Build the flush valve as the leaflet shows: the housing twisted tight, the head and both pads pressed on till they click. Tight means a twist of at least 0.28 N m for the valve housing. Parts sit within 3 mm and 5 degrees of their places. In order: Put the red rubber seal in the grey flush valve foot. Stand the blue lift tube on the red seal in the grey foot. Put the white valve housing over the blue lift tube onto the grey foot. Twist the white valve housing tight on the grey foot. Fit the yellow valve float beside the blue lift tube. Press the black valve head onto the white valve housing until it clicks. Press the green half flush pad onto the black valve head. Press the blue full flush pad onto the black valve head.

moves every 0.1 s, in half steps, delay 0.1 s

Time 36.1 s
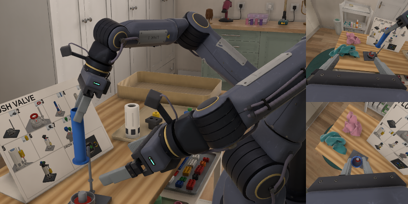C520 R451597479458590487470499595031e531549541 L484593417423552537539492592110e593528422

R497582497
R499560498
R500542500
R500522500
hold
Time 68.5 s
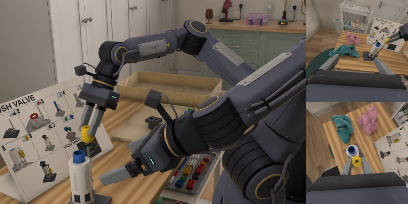C520 R454612491467587463426500567030e533559563 L484593417423552537539492592110e593528422

hold
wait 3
R499502498
hold
hold
hold
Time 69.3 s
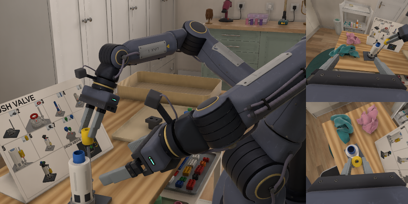C520 R454612491467587463426500567030e533559563 L484593417423552537539492592110e593528422

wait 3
R500512500
R500524500
R500534500
R499534498
R499544498
R499556498
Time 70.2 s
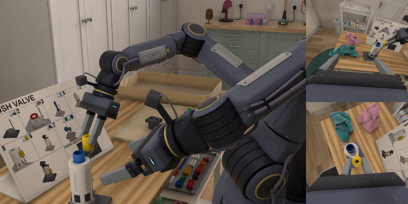C520 R455618491467587463426500567030e533561564 L483593417423552537539492592110e593528422

R500568500
R500576500
R499572498
R499562498
R500546500
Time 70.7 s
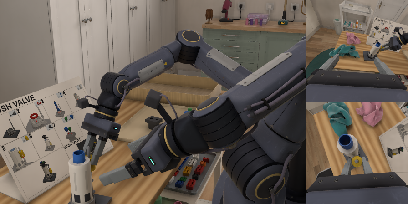C520 R454637491467587463426501567030e529568565 L483593417423552537539492592110e593528422

R500534500
R499516498
hold
hold
R500502500500500500514
hold
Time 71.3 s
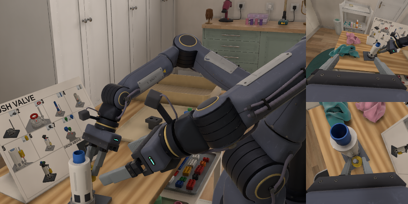C520 R454642491466586463426500567030e528570565 L484593417423552537539492592110e593528422

hold
hold
hold
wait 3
R501484502500500500524
R503466507500502500500
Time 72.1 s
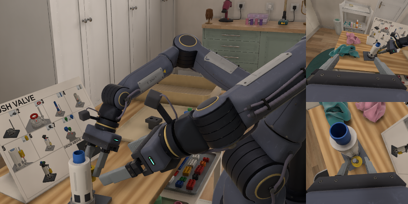C520 R455642491467586463426500567044e528570565 L483593417423552537539492592110e593528422

R511458532500510500500
R519462559500520500500
R526474587500528500500
R531486602500532500500
R535498611502534499500
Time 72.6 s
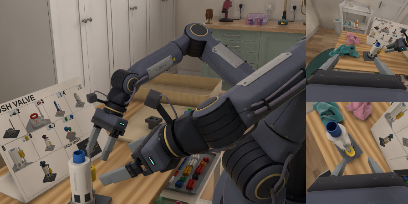C520 R459634505461586468437500578068e537562571 L483593417423552537539492592110e593528422

R537502615502536499500
R535508611500536500500
R534510609500534500500
R536512613499534498500
R536512613499534498500
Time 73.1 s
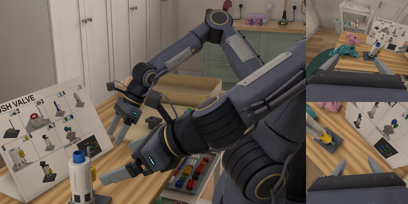C520 R468635534453586482464500593068e556552579 L483593417423552537539492592110e593528422

R537514610502536499500
R537514610502536499500
R538512612500536500500
R538512612500536500500
R537512610502534499500
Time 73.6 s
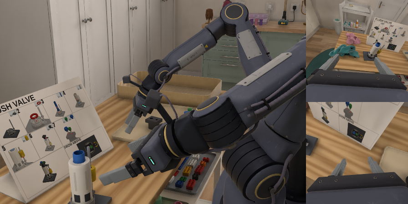C520 R479639566450586499499501600068e573546582 L484593417423552537539492592110e593528422

R536512608502534499500
R538514612500536500500
R538514612500536500500
R539514609502534499500
R540514611502536499500
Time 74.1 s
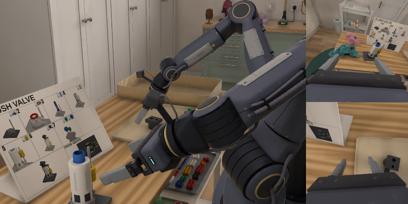C520 R489642595452587514529500596068e580545583 L484593417423552537539492592110e593528422

R540518611500534500500
R535520606500534500500
R531524591502530499500
R527526573502524499500
R518526547500514500500
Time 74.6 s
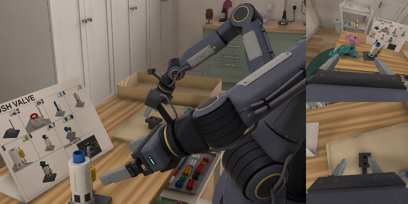C520 R498648620458587527554500584068e582549587 L484593417423552537539492592110e593528422

R510524526500508500500
R501514508
hold
R499500498
hold
hold
